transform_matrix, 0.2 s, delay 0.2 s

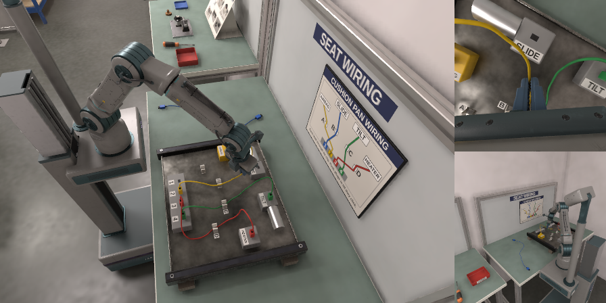R 534 -340 121, 18 10 -98, 50 -87 0, 3. Base. Camera 324 -874 918, 17 62 -77, 96 -27 0
matrix: 0.851 0.495 0.176 0.534 0.485 -0.869 0.102 -0.340 0.204 -0.001 -0.979 0.121; gripper: 0.003
base: 0.000 0.000 0.000

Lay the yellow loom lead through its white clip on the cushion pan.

matrix: 0.912 0.342 0.225 0.517 0.338 -0.939 0.060 -0.313 0.231 0.021 -0.973 0.122; gripper: 0.000
